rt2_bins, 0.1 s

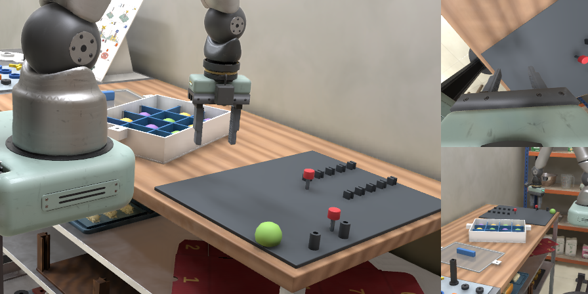R 379 8 117, 0 1 -100, 90 -44 0, 58. Base. Camera -456 -892 499, 65 69 -31, 74 -66 8

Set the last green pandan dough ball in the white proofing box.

0 122 109 128 128 128 128 120 128 128 128
